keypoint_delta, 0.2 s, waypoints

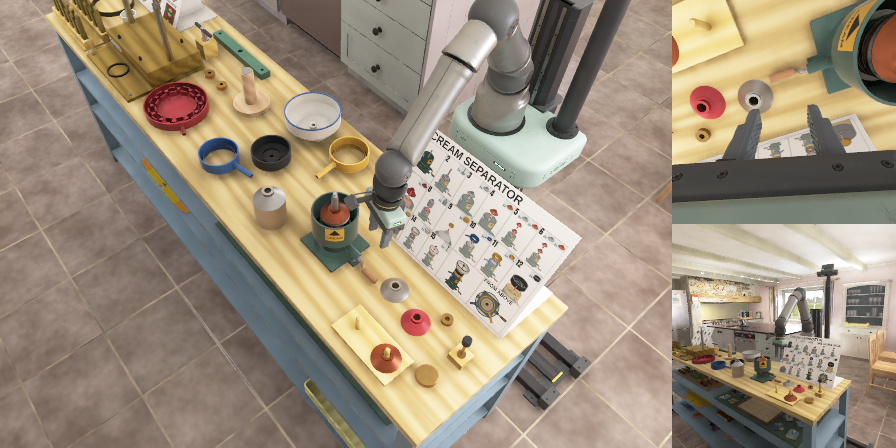R 105 1067 779, -7 100 -3, -42 0 91, 46. Base. Camera 2049, 0 80 60, 100 0 0

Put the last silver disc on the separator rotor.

R521541474504500504510500507 B500500500
